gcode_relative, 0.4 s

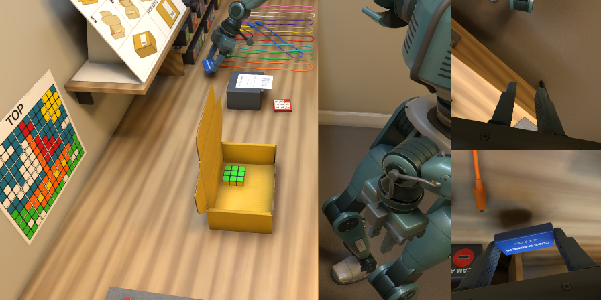R 384 -682 832, 53 -6 -85, 12 99 0, 74. L 336 203 921, -1 0 -100, -1 100 0, 26. Base. Camera 709 490 1553, -20 -69 -69, -94 34 -6

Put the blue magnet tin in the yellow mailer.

T1 G91 G1 X-31.3 Y38.4 Z63.4 A0.3 B2.1 C0.4 S68.0
